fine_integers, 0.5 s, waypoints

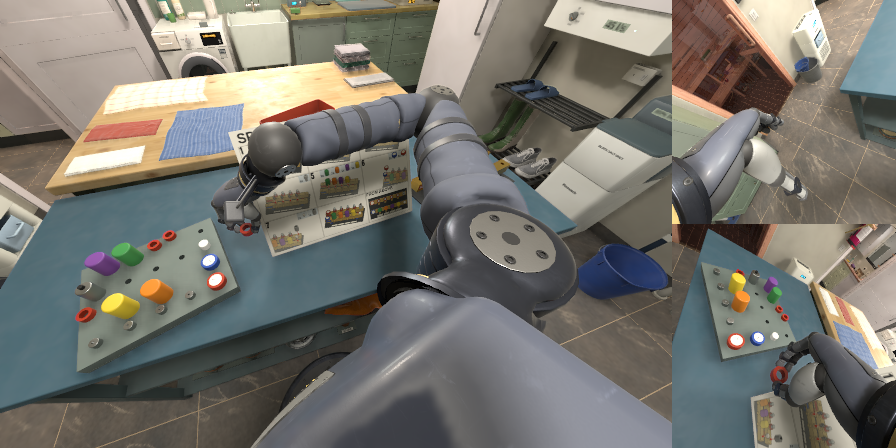R 439 -121 139, 1 0 -100, 86 51 1, 20, tips 15 29 124, 24 64 125, 7 63 124, -10 41 57, -22 41 51. L 297 558 239, 0 0 -100, -88 -48 0, 96, tips 15 12 123, 21 -106 124, 4 -106 125, -12 -107 122, -28 -104 102. Base. Head -45 52. Camera 103 -53 520, 43 -43 -79, -71 -70 0
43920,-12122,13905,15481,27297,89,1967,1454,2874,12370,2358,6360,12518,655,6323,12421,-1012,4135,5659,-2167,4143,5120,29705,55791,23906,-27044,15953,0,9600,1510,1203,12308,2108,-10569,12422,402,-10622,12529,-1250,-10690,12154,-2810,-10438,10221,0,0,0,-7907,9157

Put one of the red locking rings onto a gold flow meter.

39959,-23977,16675,13794,28290,-41,461,1647,4084,12079,2253,5549,12301,555,5921,12321,-1016,4316,5579,-2099,4059,5177,29696,55807,23906,-27034,15945,6,9600,1510,1203,12307,2108,-10568,12422,402,-10621,12529,-1250,-10690,12154,-2810,-10438,10221,-3,0,-1,-7906,9157
